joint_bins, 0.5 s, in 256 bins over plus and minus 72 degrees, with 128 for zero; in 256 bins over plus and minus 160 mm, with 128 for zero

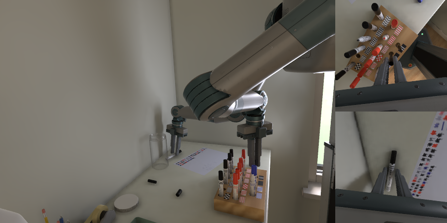R joints 21 3 27 73 -2 -85 97, 595 -426 24, 15 1 -99, -81 57 -12, 25. L joints 59 2 -120 121 48 -83 63, 239 -43 131, 0 1 -100, -92 -39 0, 14. Torso joints 921. Base. Camera 476 742 530, 12 -97 -21, -99 -11 -8

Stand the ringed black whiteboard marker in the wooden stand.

128 128 128 127 128 129 128 51 128 128 128 128 128 128 128 15 128 128 128 128
